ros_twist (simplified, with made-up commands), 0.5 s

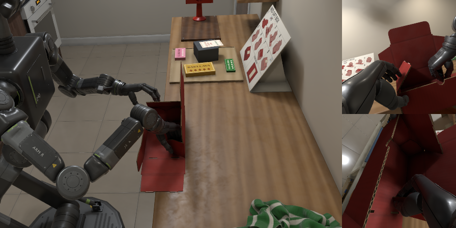R 536 -91 878, 27 -22 -94, 39 91 -10, 0, tips 14 37 124, 17 50 124, 4 48 124, -12 46 120, -26 48 108. L 451 97 949, 60 -47 -65, -75 -5 -65, 50, tips 16 -14 124, 22 -81 125, 4 -79 125, -13 -80 122, -27 -81 109. Base. Camera 581 -1081 1746, -3 81 -58, 100 0 -5

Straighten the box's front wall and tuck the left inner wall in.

right_twist: {linear: {x: 0.000, y: 0.000, z: 0.000}, angular: {x: 0.00, y: 0.00, z: 0.00}}
right_gripper: {position: 0.000}
right_thumb: {thumb_x: 0.000, thumb_y: 0.000, thumb_z: 0.000}
right_index: {index_x: 0.000, index_y: 0.000, index_z: 0.000}
right_middle: {middle_x: 0.000, middle_y: 0.000, middle_z: 0.000}
right_ring: {ring_x: 0.000, ring_y: 0.000, ring_z: 0.000}
right_little: {little_x: 0.000, little_y: 0.000, little_z: 0.000}
left_twist: {linear: {x: 0.000, y: 0.000, z: 0.000}, angular: {x: 0.00, y: 0.00, z: 0.00}}
left_gripper: {position: 0.033}
left_thumb: {thumb_x: 0.000, thumb_y: 0.000, thumb_z: 0.000}
left_index: {index_x: -0.003, index_y: 0.002, index_z: 0.001}
left_middle: {middle_x: 0.000, middle_y: 0.000, middle_z: 0.000}
left_ring: {ring_x: 0.000, ring_y: 0.000, ring_z: 0.000}
left_little: {little_x: 0.000, little_y: 0.000, little_z: 0.000}
cmd_vel: {linear: {x: 0.000, y: 0.000}, angular: {z: 0.000}}
